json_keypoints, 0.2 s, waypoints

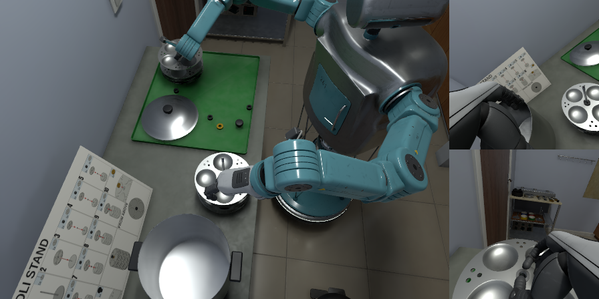R 551 -470 108, 37 -39 -84, -73 -69 0, 7, tips 18 31 107, 18 62 108, 7 44 65. L 604 300 368, -14 -3 -99, -88 45 11, 96, tips 15 12 123, 21 -106 124, 4 -106 125. Base. Camera 717 536 989, -17 -49 -86, -93 36 -2
{"right": {"points": [506.2, -422.5, 208.5, 560.8, -460.6, 107.7, 541.1, -479.2, 107.7], "thumb": [17.9, 30.9, 106.7], "index": [18.2, 61.8, 107.9], "middle": [6.7, 44.1, 64.6]}, "left": {"points": [620.3, 304.0, 487.1, 552.5, 326.7, 374.7, 655.0, 274.0, 362.0], "thumb": [15.2, 11.9, 123.1], "index": [21.2, -105.6, 124.2], "middle": [4.1, -106.2, 125.3]}, "base": [0.0, 0.0, 0.000]}

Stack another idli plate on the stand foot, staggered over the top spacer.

{"right": {"points": [503.2, -385.1, 230.9, 560.2, -418.2, 130.1, 547.7, -433.8, 130.1], "thumb": [17.9, 34.8, 104.8], "index": [19.2, 56.3, 105.4], "middle": [6.7, 45.1, 63.6]}, "left": {"points": [620.2, 304.5, 486.8, 552.4, 327.1, 374.3, 654.9, 274.5, 361.7]}, "base": [0.0, -0.1, 0.000]}
